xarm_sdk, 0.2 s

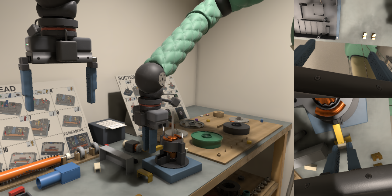R 529 128 919, 0 0 -100, -100 0 0, 16. L 456 408 1106, 0 0 -100, 0 -100 0, 110. Base. Camera -29 580 1204, 77 -61 -18, -62 -79 1
right.set_servo_cartesian([529.3, 128.2, 919.3, 180.0, 0.0, -89.8])
right.set_gripper_position(123)
left.set_servo_cartesian([456.3, 407.6, 1106.4, 180.0, 0.1, 0.0])
left.set_gripper_position(850)
base.move(0.0, 0.0, 0.0)

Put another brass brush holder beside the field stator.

right.set_servo_cartesian([528.8, 128.0, 910.0, 180.0, 0.0, -89.8])
right.set_gripper_position(0)
left.set_servo_cartesian([456.4, 407.4, 1106.5, 180.0, 0.1, 0.0])
base.move(0.0, -0.1, 0.0)
